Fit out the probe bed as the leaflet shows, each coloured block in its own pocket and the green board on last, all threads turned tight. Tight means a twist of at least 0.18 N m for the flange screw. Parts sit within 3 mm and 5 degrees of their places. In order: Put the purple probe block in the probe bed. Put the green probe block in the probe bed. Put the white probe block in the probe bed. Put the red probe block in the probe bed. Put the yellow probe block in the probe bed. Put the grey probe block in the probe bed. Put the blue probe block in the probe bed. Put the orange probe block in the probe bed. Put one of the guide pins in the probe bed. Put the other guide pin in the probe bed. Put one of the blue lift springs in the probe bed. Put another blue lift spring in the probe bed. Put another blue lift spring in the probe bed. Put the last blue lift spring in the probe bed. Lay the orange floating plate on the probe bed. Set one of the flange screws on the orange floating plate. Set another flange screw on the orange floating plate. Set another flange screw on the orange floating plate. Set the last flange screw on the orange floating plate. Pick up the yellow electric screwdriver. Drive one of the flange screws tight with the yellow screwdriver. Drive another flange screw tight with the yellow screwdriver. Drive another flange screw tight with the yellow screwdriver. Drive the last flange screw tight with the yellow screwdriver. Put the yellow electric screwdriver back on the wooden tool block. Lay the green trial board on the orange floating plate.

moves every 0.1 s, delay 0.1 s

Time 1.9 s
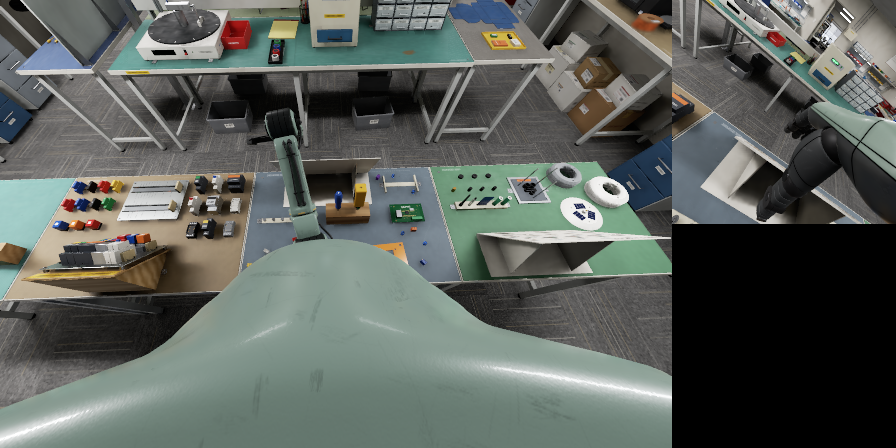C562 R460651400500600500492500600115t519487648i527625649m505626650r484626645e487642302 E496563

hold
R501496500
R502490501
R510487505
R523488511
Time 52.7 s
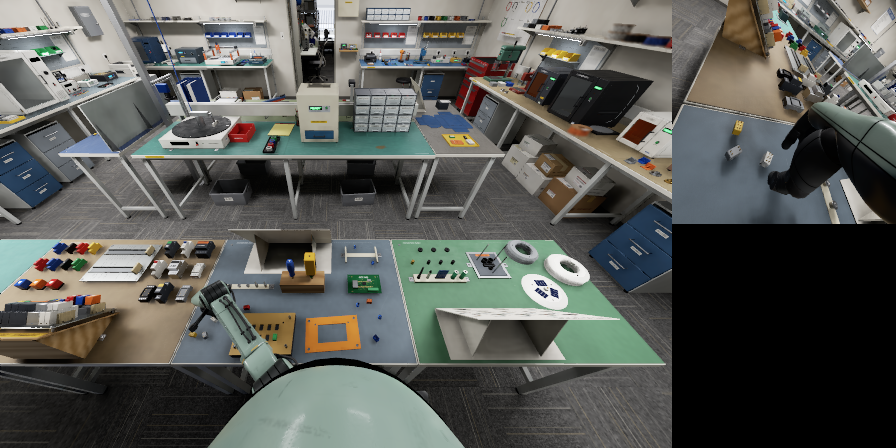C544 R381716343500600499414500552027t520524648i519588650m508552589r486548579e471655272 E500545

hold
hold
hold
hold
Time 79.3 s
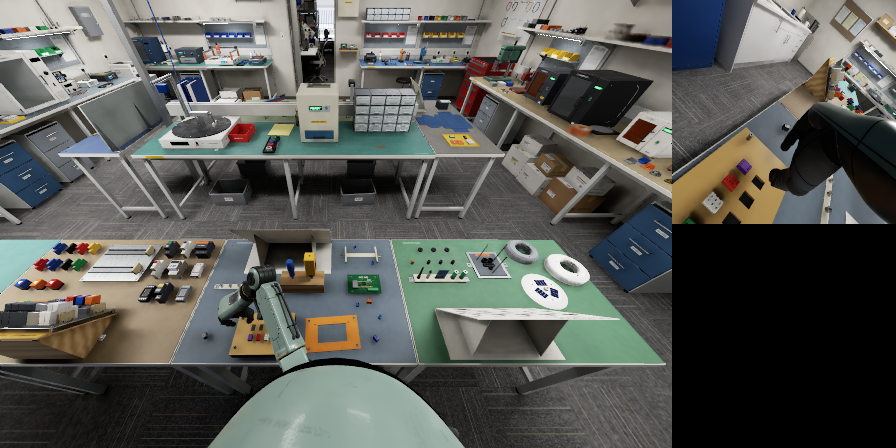C544 R406703329499600500404499472021t520528648i520584650m508552589r486548580e482658272 E500545

R447504498500488500500
R450507498500490500500
R454510499501490501500
R462515499501491501500
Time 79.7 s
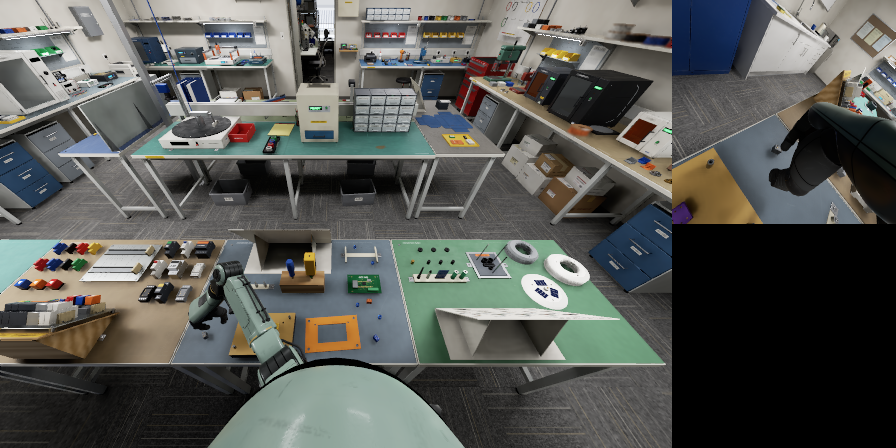C544 R384707328500600500411500455021t520528648i520584650m508552589r486548580e467649283 E500545

R470520499501492501500
R479521500501494501500
R489517500500496501500
R497513500500498501500
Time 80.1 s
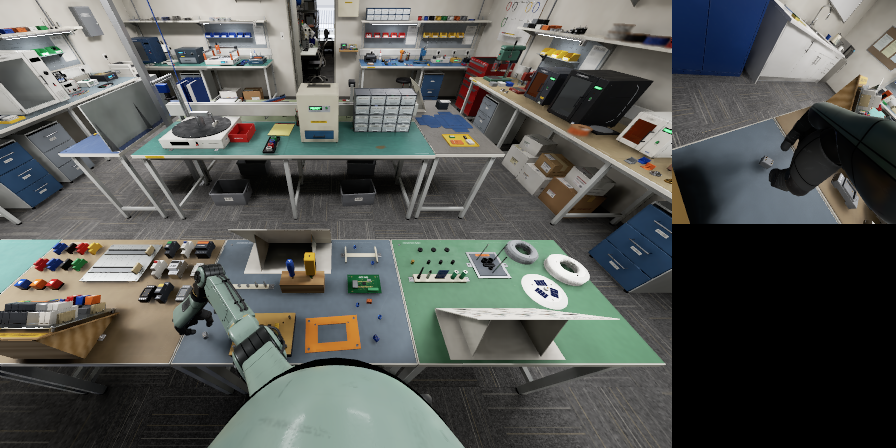C544 R374714328500600500415500447021t520528648i520584650m508552589r486548580e457640289 E500545

R501507501
R501503501
hold
hold
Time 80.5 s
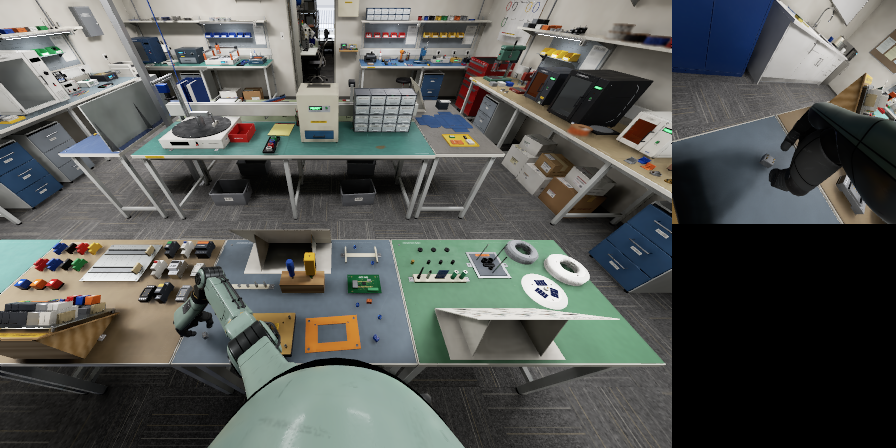C544 R374717328499600500416499446021t520528648i520584650m508552589r486548580e456640289 E500545

hold
hold
hold
R502503496t499502500i500497500
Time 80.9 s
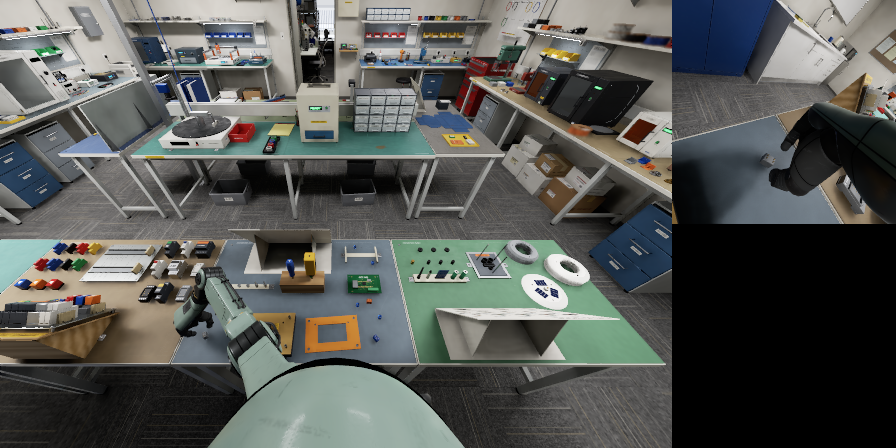C544 R374717328499600500416499446021t520528648i520584650m508552589r486548580e456640289 E500545

R503507494t500506500i501494500
R503510494500500499500t500509500i501491500
R502510495t500511500i501489500
R501509497t500510500i501493500
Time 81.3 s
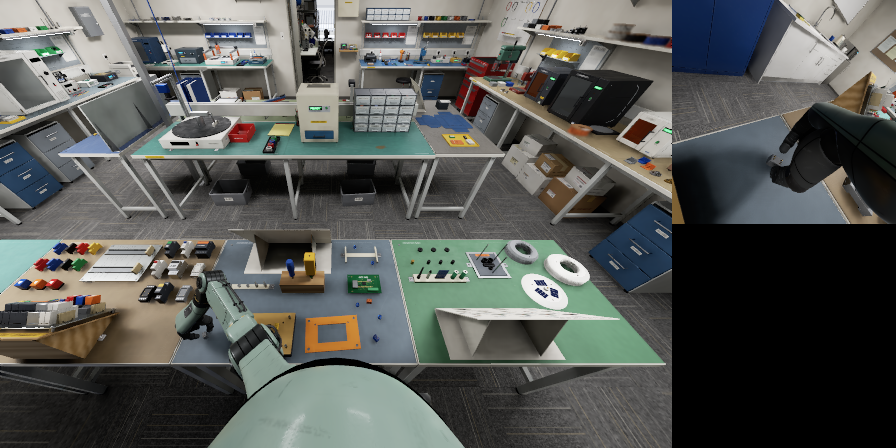C544 R375721325500600500416500446005t520538649i521573650m508552589r486548580e457641288 E500545

R500507499t500503500i501495500
R500504500t500503500i500497500
Rt500501499i500497499
Rt501506498i501494498m500500497r500500497
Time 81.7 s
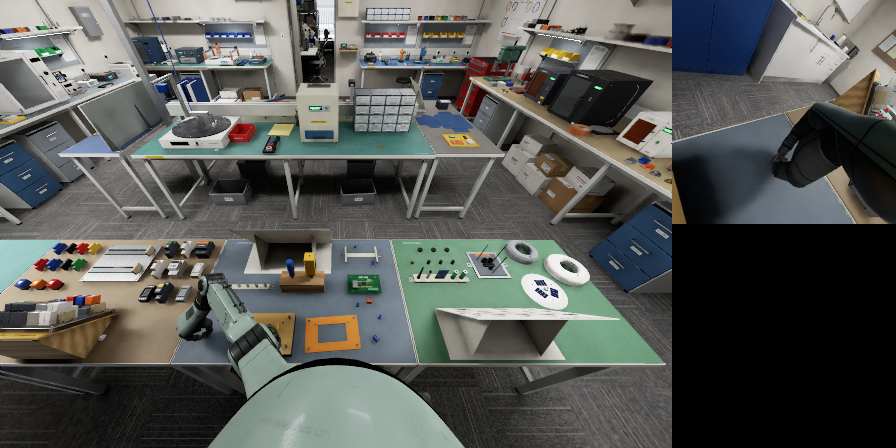C544 R375723325500600500416500446002t520540649i521571650m508552589r486548580e456641288 E500545

Rt501509497i502491497m500499496r500500496
Ri501492497
Ri501491497m500500496r500500496
Rm500500496
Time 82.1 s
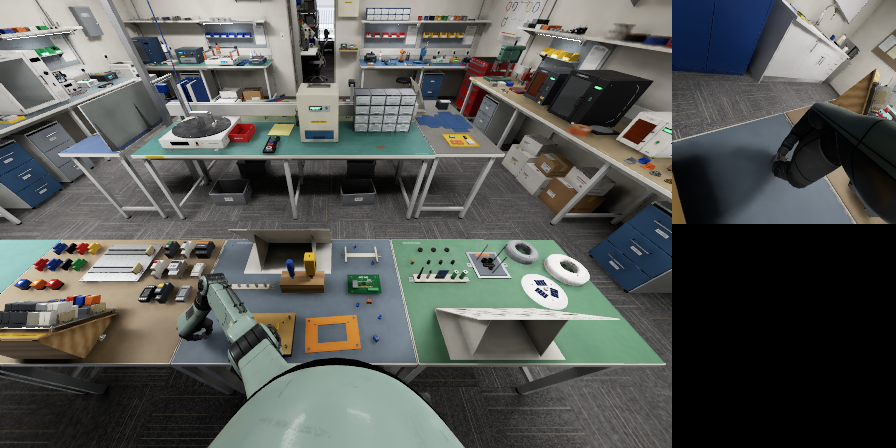C544 R375723325500600500416500446000t520541648i522570650m508552585r486548575e456641288 E500545

R500499500t501509498m500500496r500500497
R501495500500501500500m500500496r500501497
R502490500500502500500
R505483500500504500500m500500496r500501497
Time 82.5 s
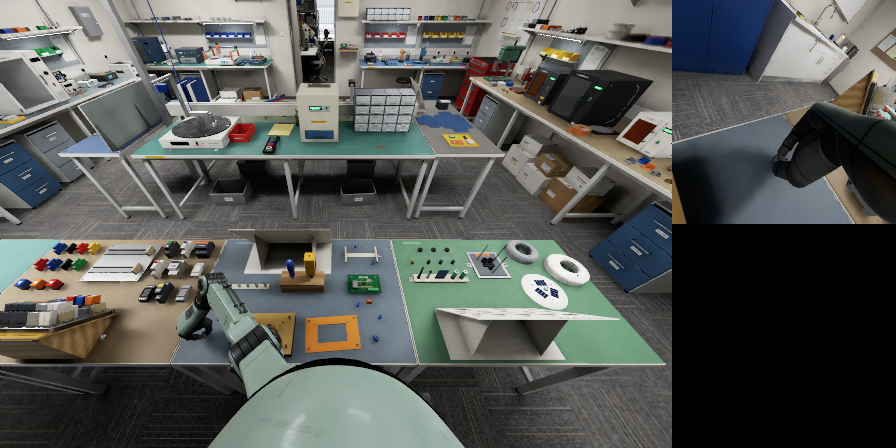C544 R376721325500600500415500448000t520542648i522570650m508552580r486549571e458642287 E500545

R510478501500506500500
R519478502500508500500m500501497r500501497
R526481502500509500500
R534485503500510500500
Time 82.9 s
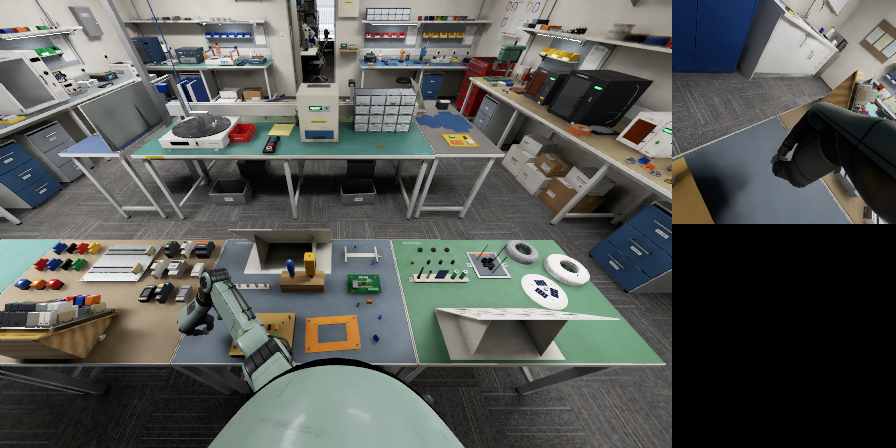C544 R383711326500600501409500458001t520542648i522570650m508553577r486550568e467650280 E500545

R544489504499512500500m500501499r500502499
R551493504499514500500
R553497505499514499500
R553500505499514499500
